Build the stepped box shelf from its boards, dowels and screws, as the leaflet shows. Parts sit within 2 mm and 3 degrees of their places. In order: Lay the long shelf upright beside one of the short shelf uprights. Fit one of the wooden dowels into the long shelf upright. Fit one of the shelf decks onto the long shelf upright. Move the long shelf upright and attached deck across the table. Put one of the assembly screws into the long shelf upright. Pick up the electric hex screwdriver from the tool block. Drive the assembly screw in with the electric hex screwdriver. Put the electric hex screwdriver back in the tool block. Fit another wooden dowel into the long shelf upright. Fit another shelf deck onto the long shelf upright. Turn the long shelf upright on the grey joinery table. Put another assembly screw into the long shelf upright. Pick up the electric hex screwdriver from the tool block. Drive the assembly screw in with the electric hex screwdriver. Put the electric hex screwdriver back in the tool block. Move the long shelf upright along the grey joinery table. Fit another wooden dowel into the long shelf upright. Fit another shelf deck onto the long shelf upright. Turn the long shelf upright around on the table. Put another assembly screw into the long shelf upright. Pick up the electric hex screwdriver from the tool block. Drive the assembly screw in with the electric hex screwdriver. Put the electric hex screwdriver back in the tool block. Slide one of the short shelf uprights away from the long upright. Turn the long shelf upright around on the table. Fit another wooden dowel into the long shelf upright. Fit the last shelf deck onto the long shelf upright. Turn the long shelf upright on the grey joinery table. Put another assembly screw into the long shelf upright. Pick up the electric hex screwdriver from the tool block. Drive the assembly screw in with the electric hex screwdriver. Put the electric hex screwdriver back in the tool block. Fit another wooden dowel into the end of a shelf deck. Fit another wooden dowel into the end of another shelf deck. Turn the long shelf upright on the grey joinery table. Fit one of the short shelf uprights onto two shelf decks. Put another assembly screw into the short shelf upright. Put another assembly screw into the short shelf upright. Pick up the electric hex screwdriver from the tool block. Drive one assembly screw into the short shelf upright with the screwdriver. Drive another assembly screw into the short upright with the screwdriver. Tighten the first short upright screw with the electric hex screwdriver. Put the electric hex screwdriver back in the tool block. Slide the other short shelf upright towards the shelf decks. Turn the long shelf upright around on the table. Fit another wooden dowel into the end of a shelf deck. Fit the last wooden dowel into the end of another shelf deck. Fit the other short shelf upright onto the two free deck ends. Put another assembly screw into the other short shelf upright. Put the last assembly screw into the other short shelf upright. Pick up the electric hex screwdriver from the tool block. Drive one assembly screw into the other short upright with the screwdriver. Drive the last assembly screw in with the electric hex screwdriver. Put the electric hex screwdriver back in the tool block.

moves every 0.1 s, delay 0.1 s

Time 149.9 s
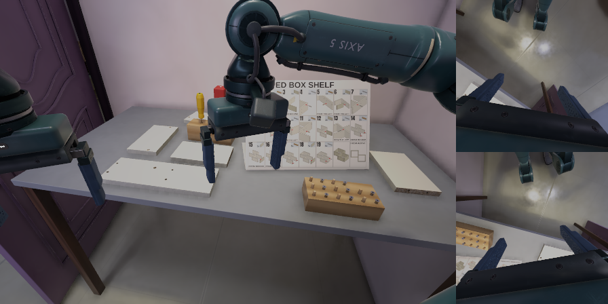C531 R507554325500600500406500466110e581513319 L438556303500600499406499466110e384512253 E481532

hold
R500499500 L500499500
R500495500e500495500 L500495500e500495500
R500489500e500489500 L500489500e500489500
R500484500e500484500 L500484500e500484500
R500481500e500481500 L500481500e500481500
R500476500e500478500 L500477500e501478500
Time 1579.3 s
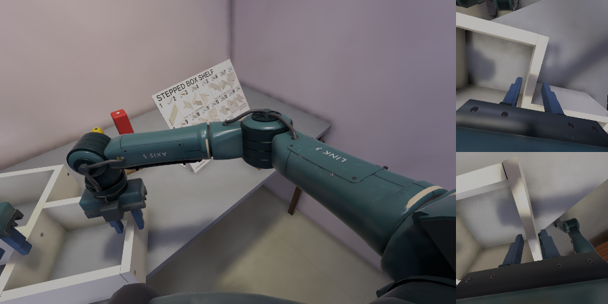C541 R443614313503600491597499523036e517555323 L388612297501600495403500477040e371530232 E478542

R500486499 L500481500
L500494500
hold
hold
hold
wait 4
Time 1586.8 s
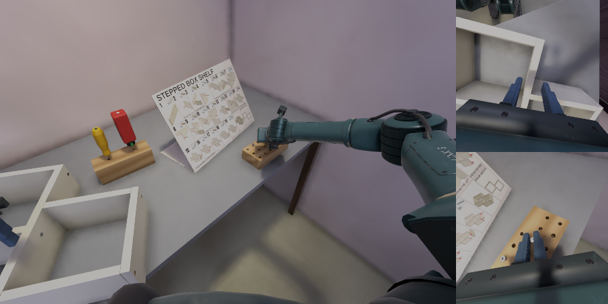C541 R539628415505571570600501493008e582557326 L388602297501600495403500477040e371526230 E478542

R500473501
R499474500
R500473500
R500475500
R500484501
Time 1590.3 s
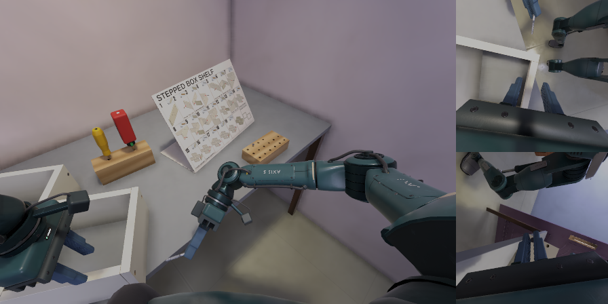C541 R475627303452547426516421440008e570577321 L436602287519598504523500403040e373524236 E478542

R485509494496505501500
hold
R500501500
hold
hold
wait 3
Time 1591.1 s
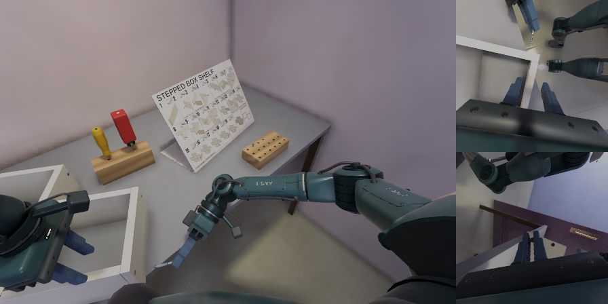C541 R468632300445540427513417445008e565583318 L435602287519598504523500403040e373524236 E478542

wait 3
L500512500500499500500
L500525500
L500534500
L500537501501499501500e503512513
L500538500
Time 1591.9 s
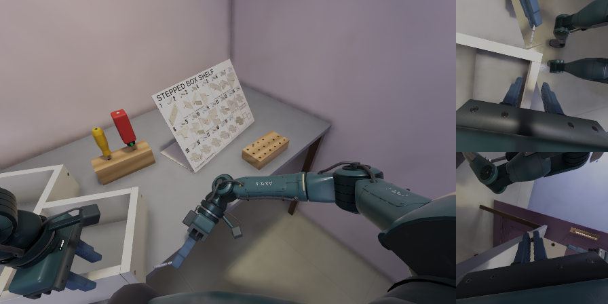C541 R468632300445540427513417445008e565583318 L436611287519598504523500403040e373528239 E478542

L500536500500500500500
L500532500
L500525500
L500514500
hold
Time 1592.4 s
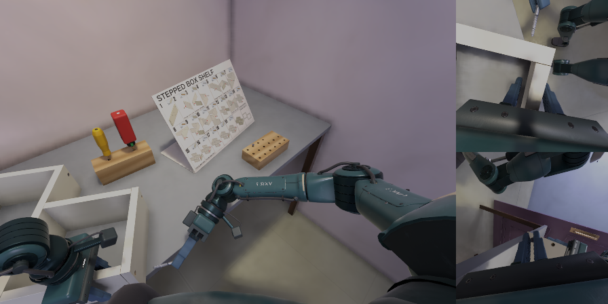C541 R468632300445540427513417445008e565583318 L436630287519598504524500403040e375537244 E478542

L500500500
hold
L500500500500500500460
hold
hold
hold
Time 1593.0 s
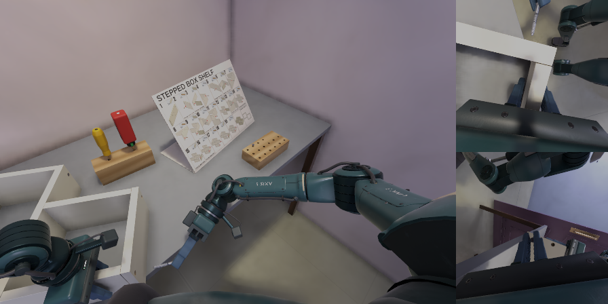C541 R468632300445540427513417445008e565583318 L436630287519598505524500403025e375538245 E478542

hold
hold
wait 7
R499491495
R497481491500501501500
R497478489
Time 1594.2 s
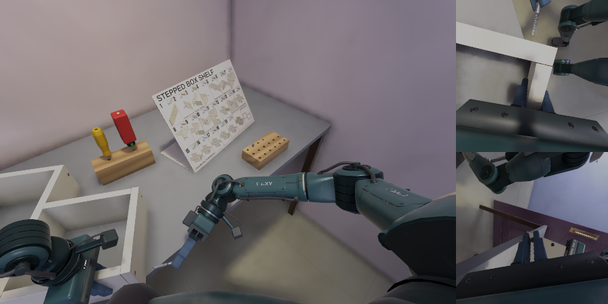C541 R468632300445540427513417445008e566582318 L436630287519598505524500403018e375538245 E478542

R497479489500500501500
R494485492
R491493495
R490497496
R491499497
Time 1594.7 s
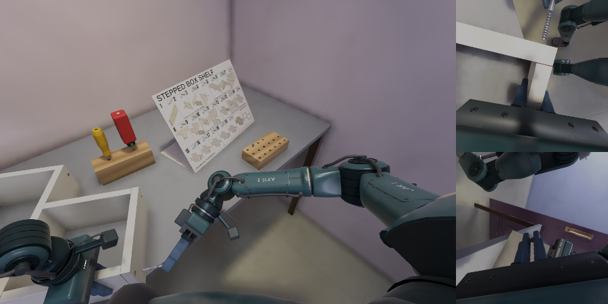C541 R465622294444540427513417445008e567580320 L436630287519598505524500403018e375538245 E478542

hold
R498500500
hold
hold
R498500499
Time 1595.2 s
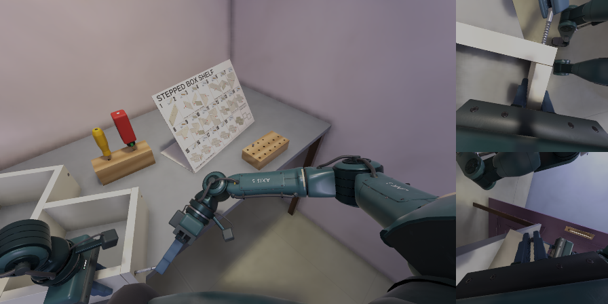C541 R462622293444540427513417445008e565580320 L436630287519598505524500403018e375538245 E478542

R495500499
R494500499 L501500500
R494500499
R494500499 L502500500
R494500498
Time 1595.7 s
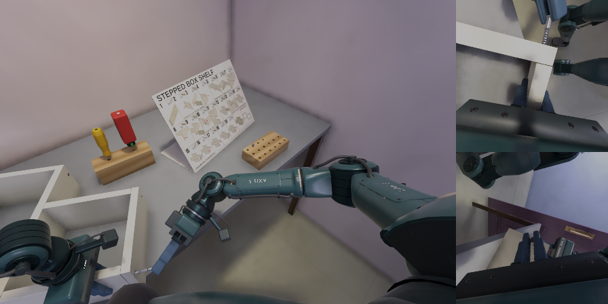C541 R461622293444540427513417445008e563580320 L436630287519598505524500403018e375538245 E478542

R494500498
R495500499
hold
R499500500
hold
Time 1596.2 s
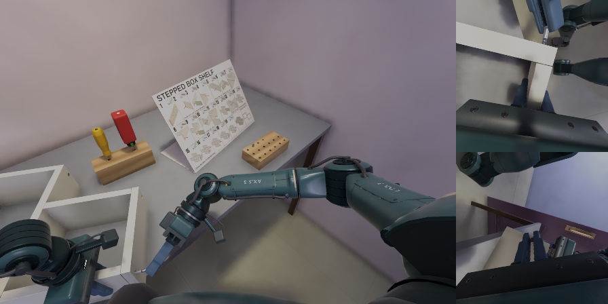C541 R458622292444540427513417445008e561581321 L436630287519598505524500403018e375538245 E478542

L503500500
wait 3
R498500500
hold
R497500499
R496500499
hold
R496500499
hold
hold
R498500499 L501500500
R499500500500501500515 L500500500500500500522e499503498
R500500500 Le499503498
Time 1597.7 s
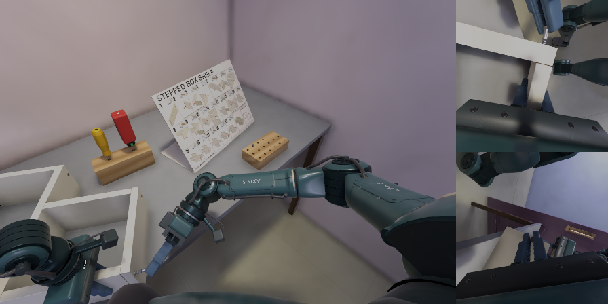C541 R457622292445540427513417445008e560581321 L435630287519598505524500403018e375538245 E478542

hold
hold
hold
hold
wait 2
R501499500 L500497500
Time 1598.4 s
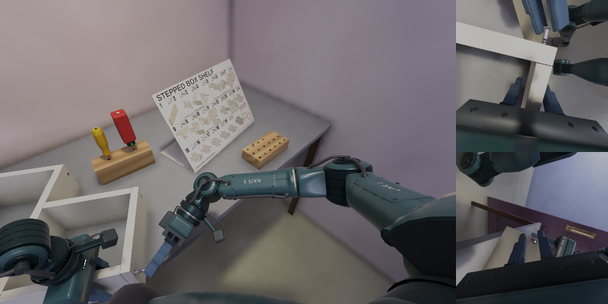C541 R457622292444540427513417445023e560580321 L436630287519598505524500403040e375538244 E478542

R508497501 L500484500
R515493503 L500469500
R518485504 L500455500
R516480504 L500448500
R513480503 L500455500
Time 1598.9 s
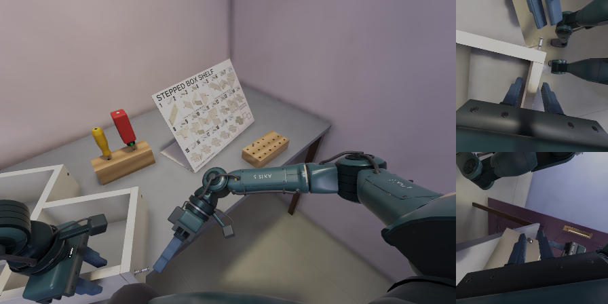C541 R464617294444540427513417445023e566578321 L435615287519598505524500403040e373532240 E478542

R510484503 L500467499e499483491
R506491502 L500482500
hold
hold
hold
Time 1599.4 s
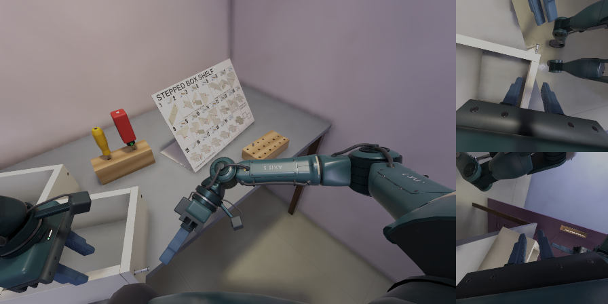C541 R467611295444540427513417445023e571574322 L435602287519598505524500403040e373525236 E478542

R507500512506494499500
R515501526513488497500
R521501538518483495500
R526502545522479494500
R528502549524478494500
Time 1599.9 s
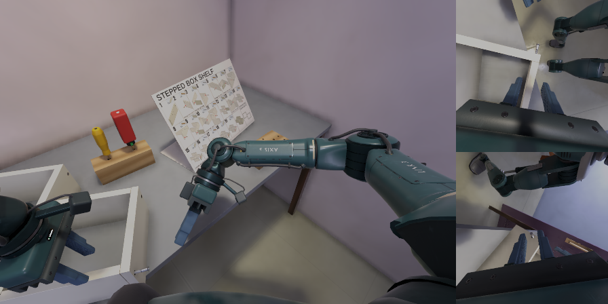C541 R474611307461557428521429432023e568568326 L436602287519598505524500403040e373525236 E478542

R529503550524478494500
R529503552524477494500
R528503553524477494500
R528504553524477494500
R528504553525477494500
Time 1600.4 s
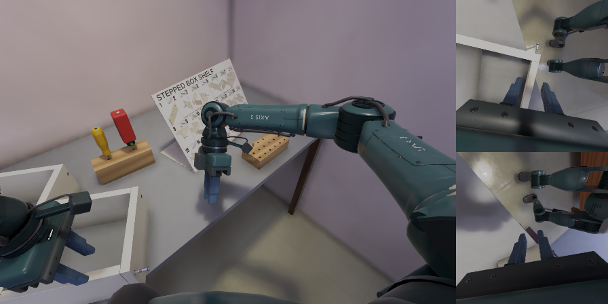C541 R488613332491585448544457421023e562554332 L436602287519598505524500403040e373525236 E478542

R527504554525477494500
R527504555525477494500
R526504555525477494500
R526504555524477494500
R525505555524477494500
